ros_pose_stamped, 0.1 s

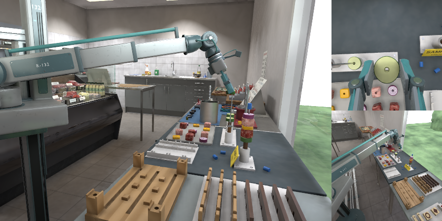R 596 753 1072, 43 25 -87, 50 -87 0, 37. Base. Camera 1110 -117 1167, -71 67 -20, 68 73 3
pose: {position: {x: 0.5964, y: 0.7526, z: 1.0722}, orientation: {x: -0.934, y: -0.249, z: -0.245, w: 0.067}}
gripper: {position: 0.0374}
base: {forward: 0.0000, left: 0.0000, turn_left: 0.000}

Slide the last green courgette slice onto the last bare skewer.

pose: {position: {x: 0.6042, y: 0.7578, z: 1.0702}, orientation: {x: -0.934, y: -0.249, z: -0.247, w: 0.068}}
gripper: {position: 0.0344}
